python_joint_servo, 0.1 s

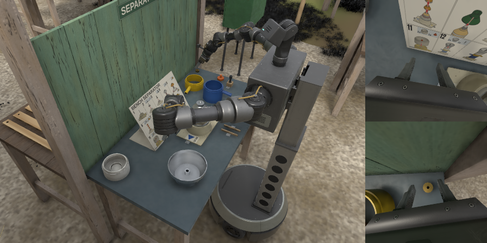R joints 87 42 -122 56 -30 9 -75, 720 -473 60, 49 9 -87, 19 -98 0, 56. L joints 94 50 -115 123 -63 -29 -20, 483 319 93, 34 1 -94, 2 -100 0, 54. Torso joints 718. Base. Camera -134 1179 1194, 37 -62 -69, -86 -52 0
right.servo_j([1.512, 0.738, -2.121, 0.986, -0.515, 0.163, -1.313])
right.gripper.move(0.056)
left.servo_j([1.644, 0.869, -2.016, 2.154, -1.097, -0.500, -0.352])
left.gripper.move(0.054)
torso.move(0.718)
base.move(0.000, 0.000, 0.000)

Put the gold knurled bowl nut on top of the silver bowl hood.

right.servo_j([1.453, 0.712, -2.116, 0.927, -0.475, 0.176, -1.320])
